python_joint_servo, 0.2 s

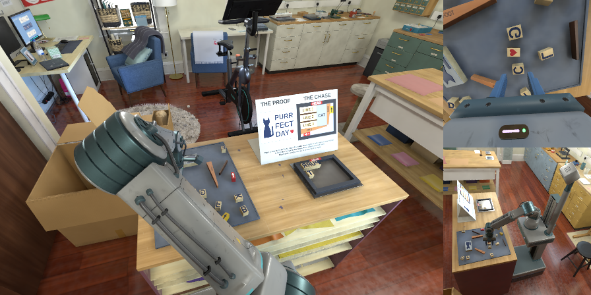R joints -51 43 -46 108 41 48 84, 529 139 73, -1 0 -100, -98 19 1, 44. Torso joints 560. Base. Camera 4 126 719, 72 -21 -67, -29 -96 0
arm.servo_j([-0.887, 0.752, -0.807, 1.879, 0.723, 0.840, 1.464])
arm.gripper.move(0.044)
torso.move(0.560)
base.move(0.000, 0.000, 0.000)

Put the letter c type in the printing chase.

arm.servo_j([-0.859, 0.785, -0.762, 1.897, 0.760, 0.785, 1.424])
